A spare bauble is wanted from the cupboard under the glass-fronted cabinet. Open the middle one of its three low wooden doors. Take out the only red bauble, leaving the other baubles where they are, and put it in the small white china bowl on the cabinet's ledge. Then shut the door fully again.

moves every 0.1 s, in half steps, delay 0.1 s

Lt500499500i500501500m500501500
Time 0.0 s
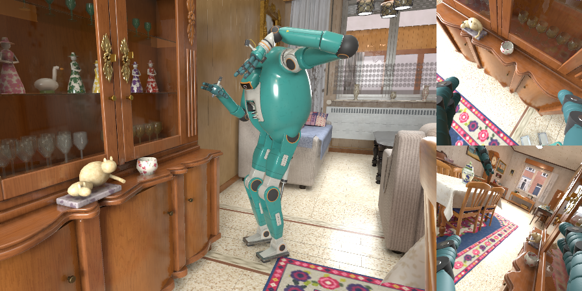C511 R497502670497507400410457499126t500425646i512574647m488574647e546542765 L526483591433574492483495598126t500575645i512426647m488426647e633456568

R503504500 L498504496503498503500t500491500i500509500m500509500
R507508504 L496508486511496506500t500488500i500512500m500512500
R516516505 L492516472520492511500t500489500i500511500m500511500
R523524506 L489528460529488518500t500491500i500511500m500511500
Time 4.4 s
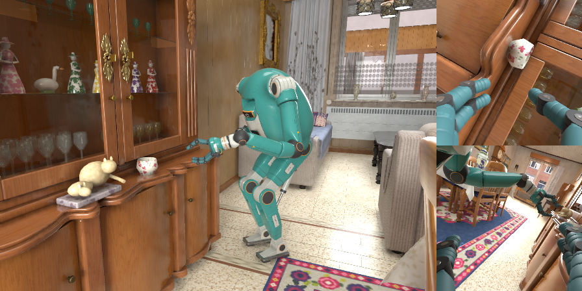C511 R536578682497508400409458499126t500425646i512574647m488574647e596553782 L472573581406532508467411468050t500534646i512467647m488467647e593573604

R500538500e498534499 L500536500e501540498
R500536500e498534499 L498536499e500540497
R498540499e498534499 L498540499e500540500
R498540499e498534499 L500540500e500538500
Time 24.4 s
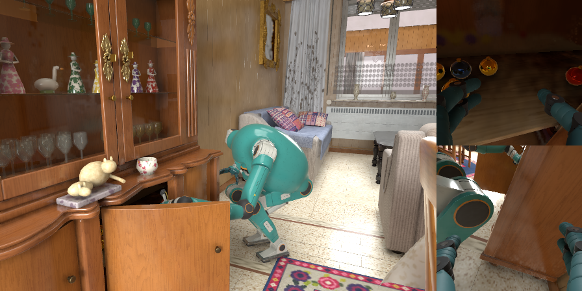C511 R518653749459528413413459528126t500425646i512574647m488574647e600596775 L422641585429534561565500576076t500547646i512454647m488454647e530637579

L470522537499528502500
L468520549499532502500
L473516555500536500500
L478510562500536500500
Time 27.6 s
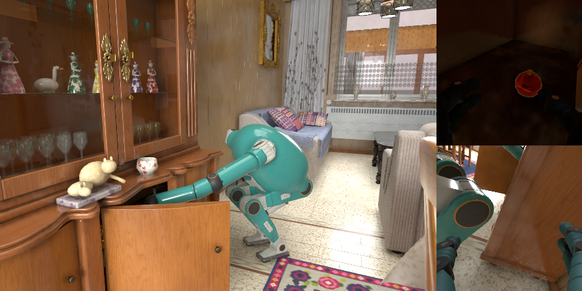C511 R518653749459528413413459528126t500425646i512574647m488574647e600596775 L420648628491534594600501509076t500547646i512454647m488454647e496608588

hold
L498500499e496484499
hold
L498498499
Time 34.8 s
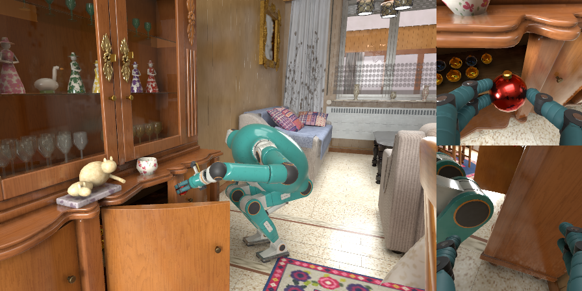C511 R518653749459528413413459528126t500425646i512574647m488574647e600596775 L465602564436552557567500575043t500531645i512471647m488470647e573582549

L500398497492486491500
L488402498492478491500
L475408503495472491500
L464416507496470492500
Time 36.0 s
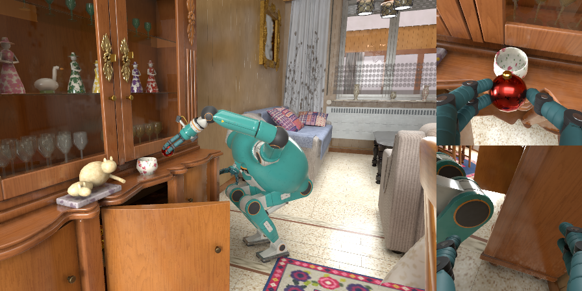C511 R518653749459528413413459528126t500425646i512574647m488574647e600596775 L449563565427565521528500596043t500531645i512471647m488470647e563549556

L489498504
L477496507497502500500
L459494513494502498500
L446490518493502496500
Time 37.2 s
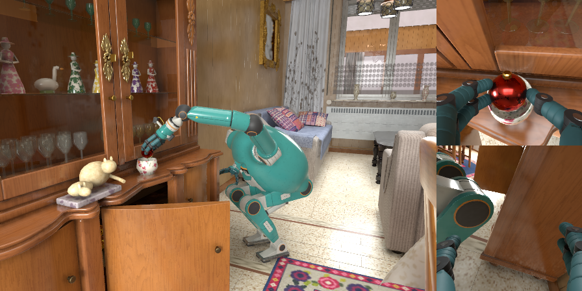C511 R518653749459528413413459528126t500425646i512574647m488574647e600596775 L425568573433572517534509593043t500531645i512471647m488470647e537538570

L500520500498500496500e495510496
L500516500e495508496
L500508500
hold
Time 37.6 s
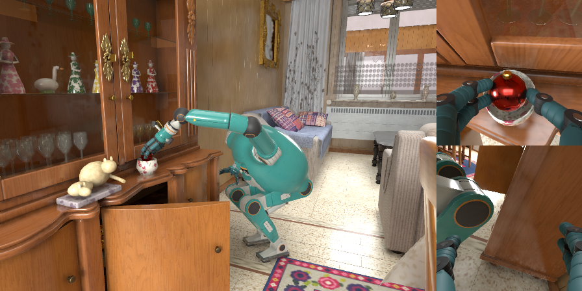C511 R518653749459528413413459528126t500425646i512574647m488574647e600596775 L424571573435574517535510593043t500531645i512471647m488470647e536540569

L500500500
hold
Lt500491498i500506499m500508498
Lt500497500i500502500m500503500
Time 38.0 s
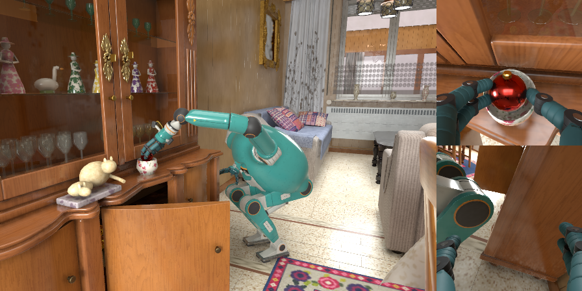C511 R518653749459528413413459528126t500425646i512574647m488574647e600596775 L424571573435574517535510593043t500531645i512471647m488470647e536540569

Lt500501500i500499500m500499500
Lt500502500i500498500m500498500
Lt500503500i500497500m500496500
Li500497500
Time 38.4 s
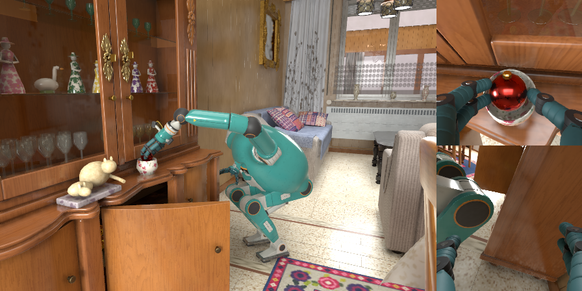C511 R518653749459528413413459528126t500425646i512574647m488574647e600596775 L424571573435574517535510593048t500533646i512468647m488468647e536540569

hold
Li500498500
Lt500501500
hold
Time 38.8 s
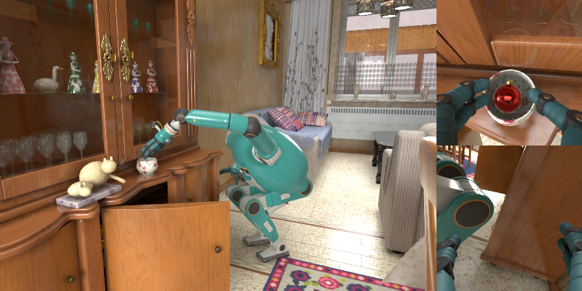C511 R518653749459528413413459528126t500425646i512574647m488574647e600596775 L424571573435574517535510593051t500535646i512466647m488466647e536540569

hold
hold
hold
hold
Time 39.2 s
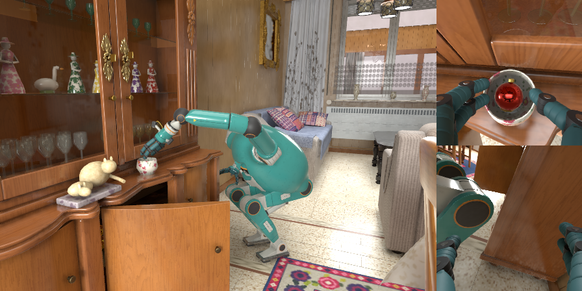C511 R518653749459528413413459528126t500425646i512574647m488574647e600596775 L424571573435574517535510593052t500535646i512466647m488466647e536540569

L503492500t500491500i500509500m500509500
L508482496502498504500t500488500i500512500m500512500
L522476489505496507500t500488500i500512500m500513500
L538476479509494508500t500497499i500502499m500503499
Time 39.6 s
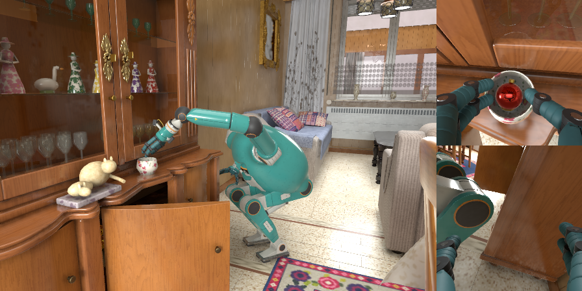C511 R518653749459528413413459528126t500425646i512574647m488574647e600596775 L426569573433572517533509594036t500527646i512474647m488474647e537539568

L559486466515486504500t500493498i500505499m500505499
L575500453520480501500t500498500i500502500m500502500
L584510447523478501500t500494499i500505499m500505499
L587516444526478500500t500492498i500507498m500507498
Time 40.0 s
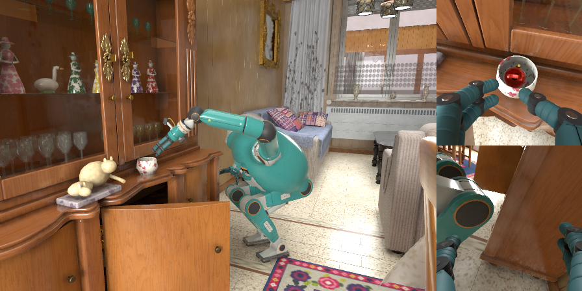C511 R518653749459528413413459528126t500425646i512574647m488574647e600596775 L442567563428568517520497598024t500521645i512479646m488479646e556547558

L585520440526476500500t500499500i500501500m500501500
L580522434523476501500t500503501i500499501
L571522426520478501500t500505502
L561524418519480502500
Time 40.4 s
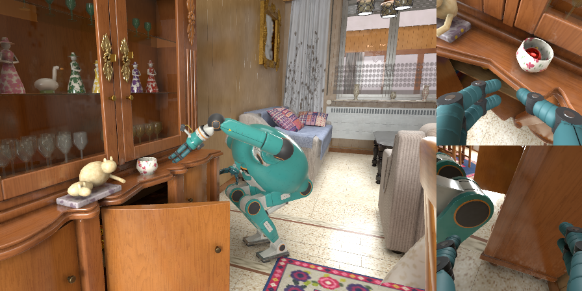C511 R518653749459528413413459528126t500425646i512574647m488574647e600596775 L459571548424563515502480598022t500520645i512481646m488481646e570565551

L557526415519480502500e539558493
L558526413519478502500
L556526412517478504500
L554526412517478504500
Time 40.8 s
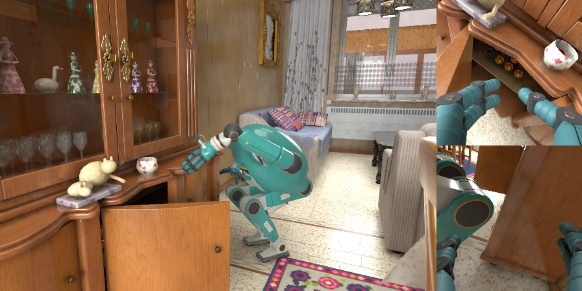C511 R518653749459528413413459528126t500425646i512574647m488574647e600596775 L472577529420559511487466593024t500521646i512480646m488481646e578577550

L554524412517478504500
L555524413517478504500
L557528415517478504500
L555530416517478504500
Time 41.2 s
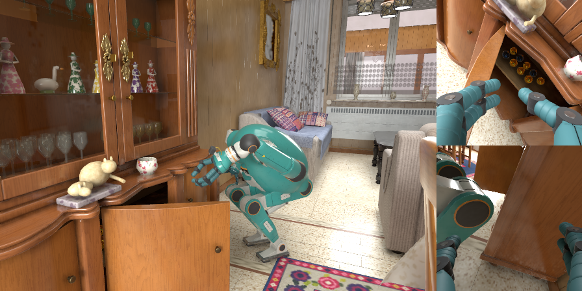C511 R518653749459528413413459528126t500425646i512574647m488574647e600596775 L484582510417555505474453584024t500521646i512480646m488481646e582585550

L554540421520478504500
L554550428523478503500
L550562435524478502500
L544570446527478502500e510518503
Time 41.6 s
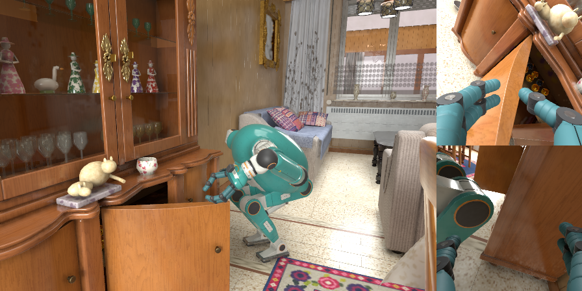C511 R518653749459528413413459528126t500425646i512574647m488574647e600596775 L495591495415553501464440571024t500521646i512480646m488481646e583589551

L533582463528480500500
L522588482526482500500
L509586508520486501500
L501578534513490500500
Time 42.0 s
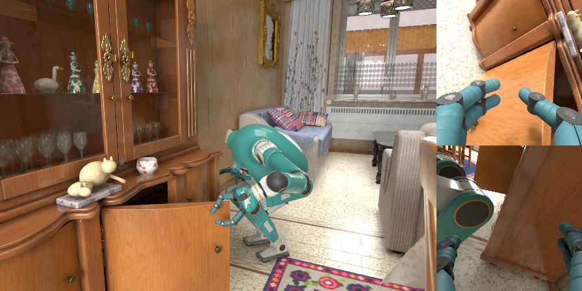C511 R518653749459528413413459528126t500425646i512574647m488574647e600596775 L501611490415552499455427551024t500521646i512480646m488481646e587598553

L496566556508494499500
L492550571504498501500
L488536581
L486526587500502503500
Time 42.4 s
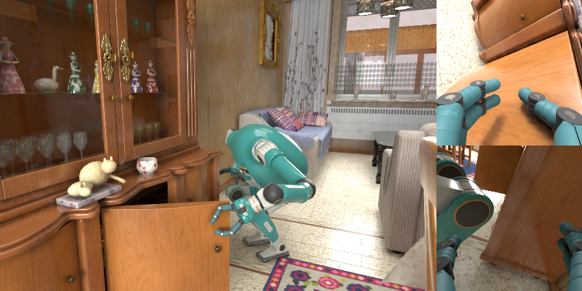C511 R518653749459528413413459528126t500425646i512574647m488574647e600596775 L500622502415552499454425546023t500521646i512480646m488481646e595606558

L484516590501502506500
L479508589501504506500
L474504589501504506500
L468502587501504506500
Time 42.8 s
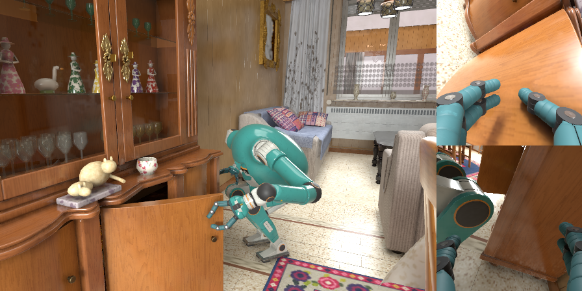C511 R518653749459528413413459528126t500425646i512574647m488574647e600596775 L496625522413549500457423547023t500521646i512480646m488481646e604612564

L463500586501504506500
L460500584501504506500
L457502581
L452502577502502504500
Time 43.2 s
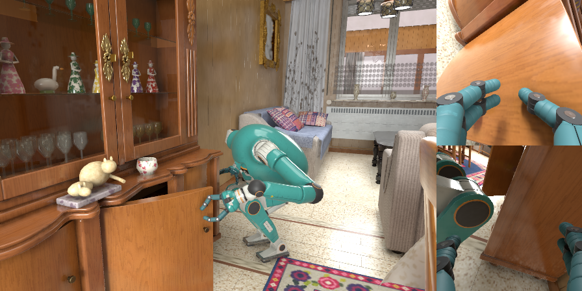C511 R518653749459528413413459528126t500425646i512574647m488574647e600596775 L487625541411545502461421548023t500521646i512480646m488481646e607614567

L449500575501504506500
L447500571501504506500
L447500565501502506500
L446500559501502506500
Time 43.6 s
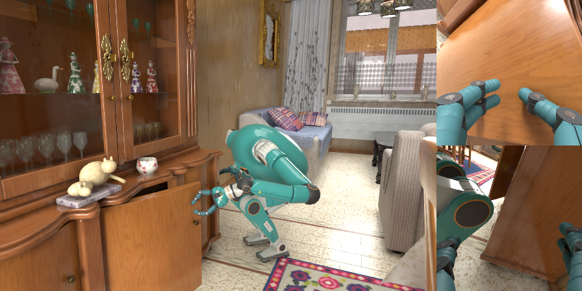C511 R518653749459528413413459528126t500425646i512574647m488574647e600596775 L476625557409542503465420548023t500521646i512480646m488481646e602614564

L449502554
L451502548500502503500e447538498
L453500542499502504500e443560513
L456500539500502503500e437572523
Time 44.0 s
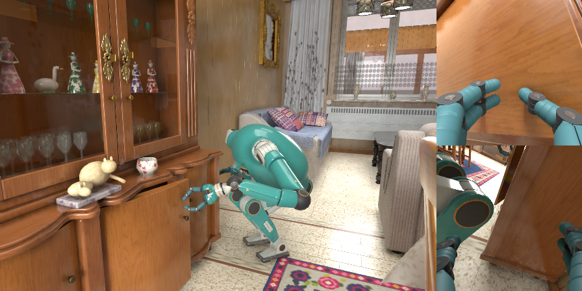C511 R518653749459528413413459528126t500425646i512574647m488574647e600596775 L463625569408538504469418549023t500521646i512480646m488481646e588624563

L458502533500502503500e437566526
L460502530500502503500e443554526
L463500527500502503500e444546527
L464500525e449542528
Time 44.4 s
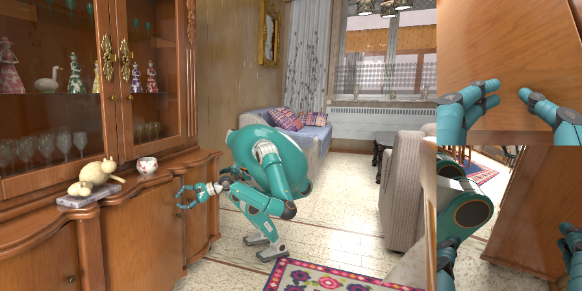C511 R518653749459528413413459528126t500425646i512574647m488574647e600596775 L455625575407536506471418549023t500521646i512480646m488481646e578634568

L468502520e454530522
L470502517500502503500e460526521
L472500516e460528527
L476500514e464520522
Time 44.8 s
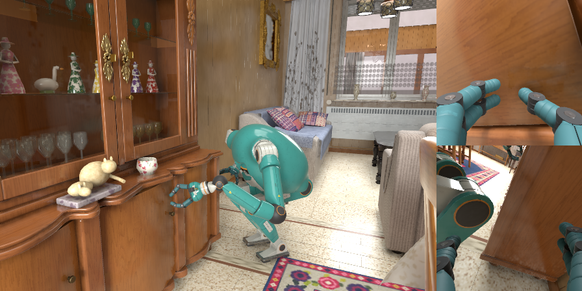C511 R518653749459528413413459528126t500425646i512574647m488574647e600596775 L447625580406535507473417549023t500521646i512480646m488481646e566643574

L480500512
L485500509
L489502504
L492504504500500500500
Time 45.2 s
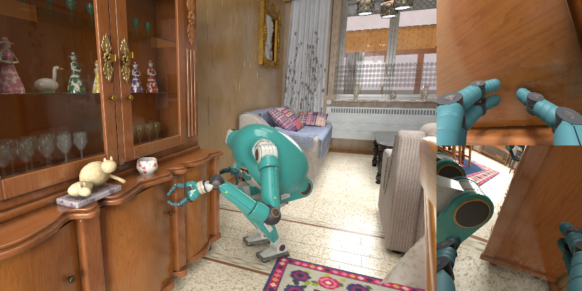C511 R518653749459528413413459528126t500425646i512574647m488574647e600596775 L445624581406534507473417549020t500517644i512480646m488481646e562644576

Lt500505502
L493506502t500506502
L494506501t500512503i500496500m500495500
L503504500498502496500t500523502i500487500m500487500
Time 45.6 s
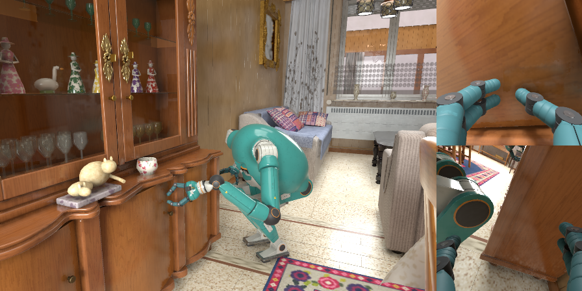C511 R518653749459528413413459528126t500425646i512574647m488574647e600596775 L445624581406533507474417549021t500518644i512480646m488480646e562644576

L515498497494504495500t500535501i500479500m500479500
L535488492491504492500t500545498i500474500m500474500
L553484486488506490500t500548494i500472500m500472500
L568482480483506489500t500522498m500479500
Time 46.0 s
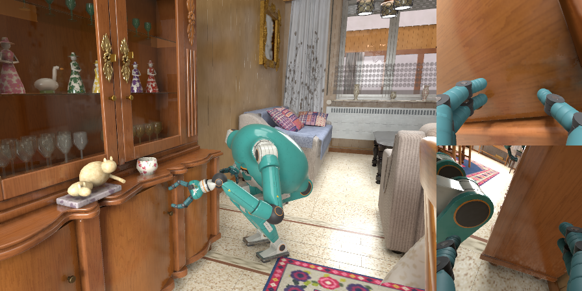C511 R518653749459528413413459528126t500425646i512574647m488574647e600596775 L452623579408539507471422555090t500561644i512454647m488454647e568640572

L575482478482508488500t500501501
L572480481483508486500t500489504
L568482483485508487500t500490503
L557484484485506490500
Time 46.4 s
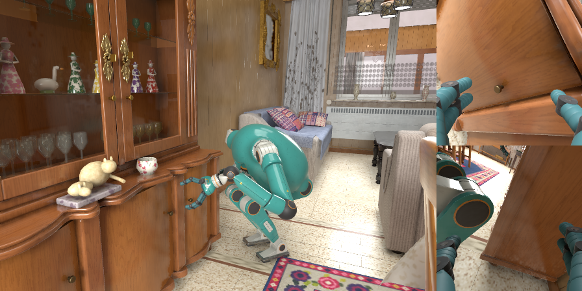C511 R518653749459528413413459528126t500425646i512574647m488574647e600596775 L466619576412547506468432565103t500563645i512443647m488442647e578633567

L543490489489506491500
L522494495t500499500
hold
hold
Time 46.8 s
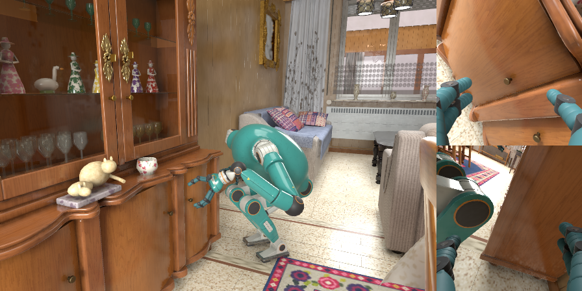C511 R518653749459528413413459528126t500425646i512574647m488574647e600596775 L474618574415552506467438571100t500559646i512443647m488442647e586628565

hold
hold
hold
hold
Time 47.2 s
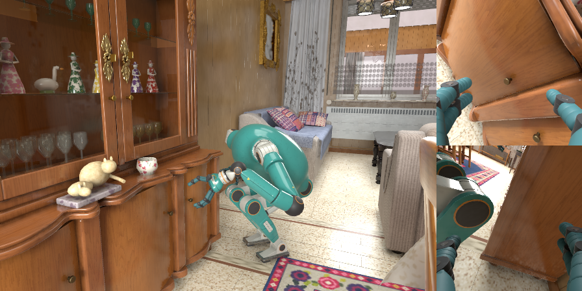C511 R518653749459528413413459528126t500425646i512574647m488574647e600596775 L474618574415552506467438571099t500559646i512443647m488442647e585628565

hold
hold
hold
hold
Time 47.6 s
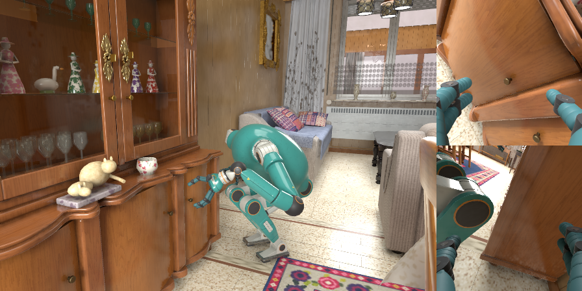C511 R518653749459528413413459528126t500425646i512574647m488574647e600596775 L474618574415552506467438571099t500559646i512443647m488442647e585628565

hold
hold
hold
hold
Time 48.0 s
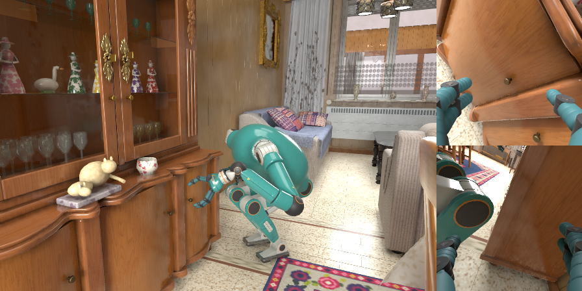C511 R518653749459528413413459528126t500425646i512574647m488574647e600596775 L474618574415552506467438571099t500559646i512443647m488442647e585628565

hold
hold
hold
hold
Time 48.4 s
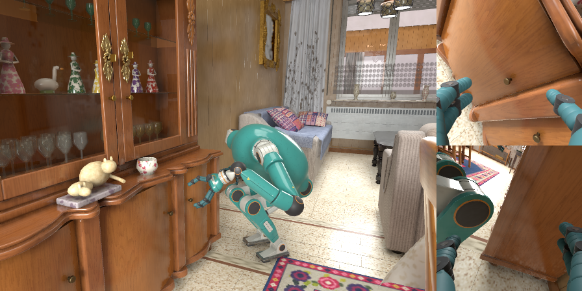C511 R518653749459528413413459528126t500425646i512574647m488574647e600596775 L474618574415552506467438571099t500559646i512443647m488442647e585628565

done
